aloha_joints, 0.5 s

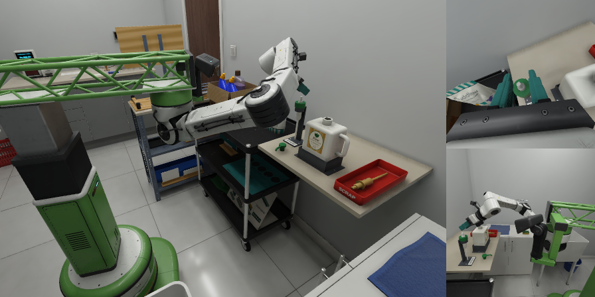R joints 51 109 -68 106 -106 70 62, 887 85 268, 79 17 -60, 11 -99 -13, 32. Torso joints 306. Base. Camera 327 -780 553, 19 84 -51, 97 -24 -3
[0.891, 1.911, -1.181, 1.853, -1.843, 1.218, 1.080, 0.34, 0.306, 0.000, 0.000, 0.000]

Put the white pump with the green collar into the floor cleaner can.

[0.852, 1.861, -1.232, 1.902, -1.954, 1.208, 1.004, 0.00, 0.307, 0.000, 0.000, 0.000]
